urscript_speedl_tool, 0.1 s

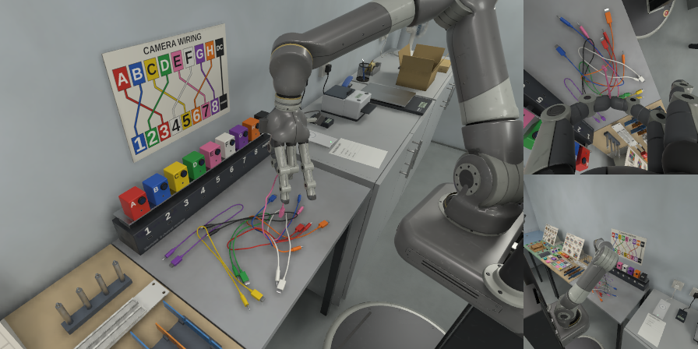R 55 471 632, -3 99 -10, 34 -9 -94, 0, tips 0 -12 159, 30 108 170, 0 8 161, -30 94 177. Base. Camera 1558, 0 60 80, 100 -1 0

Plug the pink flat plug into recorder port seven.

speedl(in_tool([0.000, 0.000, 0.000, 0.00, 0.00, 0.00]), a=5)
rq_move(255)
set_thumb([0.000, 0.000, 0.000])
set_index([0.000, 0.000, 0.000])
set_middle([0.000, 0.000, 0.000])
set_ring([0.000, 0.000, 0.000])
set_base([0.000, 0.000, 0.00])
